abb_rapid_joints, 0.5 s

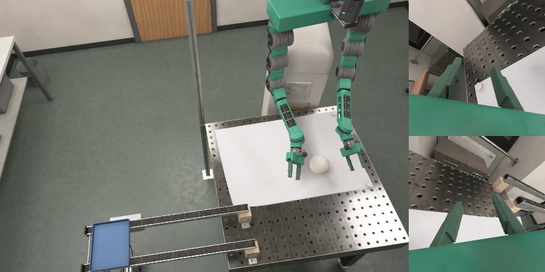R joints -2 3 -10 87 104 30 23, 597 -312 173, 87 -37 -32, -8 -75 66, 60. L joints -23 11 -9 75 111 27 6, 628 67 158, 93 -1 -37, -31 -55 -77, 60. Torso joints 500. Base. Camera 1349 -900 1828, -58 8 -81, 23 97 -6
T_ROB_R: MoveAbsJ [-2.1,2.6,-9.9,86.9,104.1,30.0,22.8], vmax, fine, tool0;
T_ROB_R: g_MoveTo 60.0;
T_ROB_L: MoveAbsJ [-22.5,11.5,-8.7,75.1,110.6,26.8,6.1], vmax, fine, tool0;
T_ROB_L: g_MoveTo 60.0;
Set_torso [500.3];
Set_base [0.0,0.0,0.0];

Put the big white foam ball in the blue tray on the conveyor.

T_ROB_R: MoveAbsJ [4.0,-0.9,-12.0,87.3,99.2,-2.0,34.2], vmax, fine, tool0;
T_ROB_L: MoveAbsJ [-16.1,6.6,-7.1,74.1,98.6,-2.5,27.8], vmax, fine, tool0;
Set_base [-0.1,0.2,0.0];
